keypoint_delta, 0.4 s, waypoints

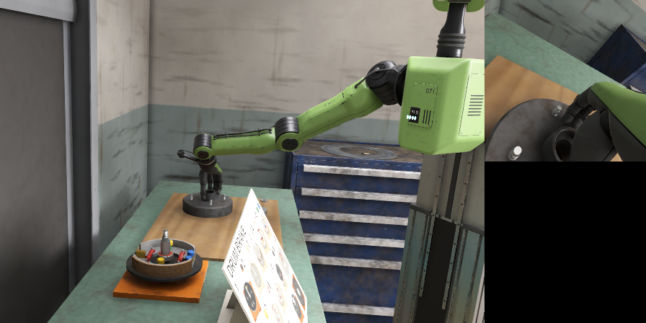R -96 493 1598, -1 100 0, 28 0 96, 65, tips 14 7 124, 21 87 126, 4 87 125, -13 87 122. Base. Camera 1380, 1 22 97, 100 -6 0

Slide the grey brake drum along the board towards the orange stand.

R505485494492500507508500492t500501500i500500500m500500500r500500500 B500500500
